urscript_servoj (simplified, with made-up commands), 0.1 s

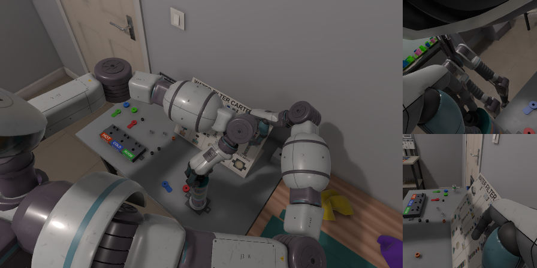R joints 47 62 -16 92 106 -84 -23, 615 -420 244, -33 33 -88, 71 71 0, 39, tips 22 17 145, 22 98 146, 9 54 93. L joints 105 -16 -93 83 121 -106 -114, 374 -307 254, -4 3 -100, 79 -61 -5, 27, tips 22 -34 153, 34 -82 154, 8 -82 155. Torso joints 502. Base. Camera -24 -402 1063, 57 15 -81, 31 -95 4
right: servoj([0.8247, 1.0856, -0.2839, 1.6105, 1.8582, -1.4687, -0.3985])
right: rq_move(172)
right: set_thumb([0.022, 0.017, 0.145])
right: set_index([0.022, 0.098, 0.146])
right: set_middle([0.009, 0.054, 0.093])
left: servoj([1.8275, -0.2879, -1.6184, 1.4418, 2.1120, -1.8496, -1.9838])
left: rq_move(197)
left: set_thumb([0.022, -0.034, 0.153])
left: set_index([0.034, -0.082, 0.154])
left: set_middle([0.008, -0.082, 0.155])
set_torso([0.502])
set_base([0.000, 0.000, 0.0000])

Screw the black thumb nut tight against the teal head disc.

right: rq_move(171)
right: set_index([0.022, 0.099, 0.146])
right: set_middle([0.009, 0.055, 0.092])
left: servoj([1.8205, -0.2715, -1.6106, 1.4484, 2.1202, -1.8172, -1.9244])
left: rq_move(185)
left: set_thumb([0.022, -0.030, 0.153])
left: set_index([0.033, -0.087, 0.154])
left: set_middle([0.008, -0.086, 0.155])
set_base([0.000, 0.000, 0.0001])
